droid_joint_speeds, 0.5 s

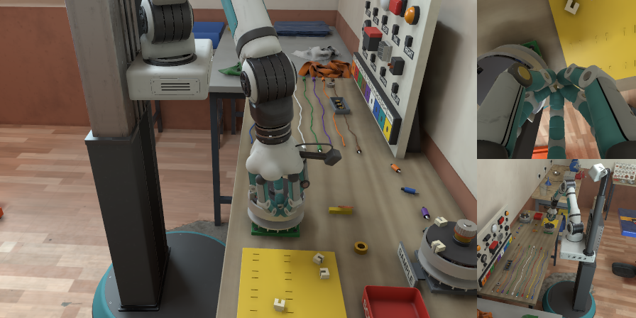R joints 65 34 102 10 43 93, 318 -482 104, 12 2 -99, -96 -25 -13, 10, tips 0 -14 146, 13 -4 146, 7 11 146, -7 10 146, -14 -4 146. Torso joints 729. Base. Camera 235 -1089 565, 1 86 -51, 100 -1 0

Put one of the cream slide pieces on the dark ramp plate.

[0.07, -0.37, 0.49, 0.05, -0.11, -0.23, 1.00, 0.000, 0.000, 0.000, 0.000, 0.000, 0.000, 0.003, 0.001, 0.003, -0.002, -0.002, 0.000, -0.001, -0.002, 0.001, 0.000, 0.000, 0.000, 0.000]
